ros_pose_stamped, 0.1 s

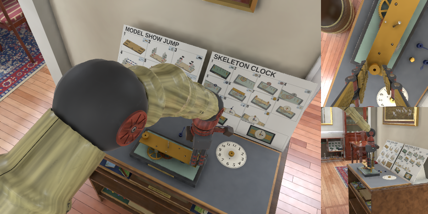R 642 -161 111, 1 -1 -100, 90 43 0, 33. Base. Camera 200 -225 895, 58 27 -77, 44 -90 1
pose: {position: {x: 0.6417, y: -0.1607, z: 0.1114}, orientation: {x: 0.536, y: 0.844, z: -0.001, w: 0.004}}
gripper: {position: 0.0325}
base: {forward: 0.0000, left: 0.0000, turn_left: 0.000}

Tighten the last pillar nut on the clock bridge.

pose: {position: {x: 0.6413, y: -0.1604, z: 0.1118}, orientation: {x: 0.307, y: 0.952, z: 0.000, w: 0.003}}
gripper: {position: 0.0192}
base: {forward: 0.0001, left: 0.0000, turn_left: 0.000}
